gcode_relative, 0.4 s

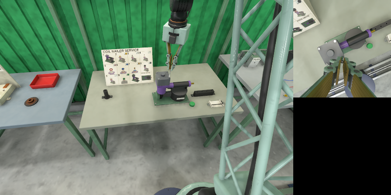R 746 -43 331, 0 0 -100, -56 -83 0, 7. Camera 59 200 815, 67 -9 -73, -13 -99 0

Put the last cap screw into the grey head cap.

G91 G1 X-1.8 Y-0.9 Z-8.4 A-0.5 B0.1 C0.0 S0.0
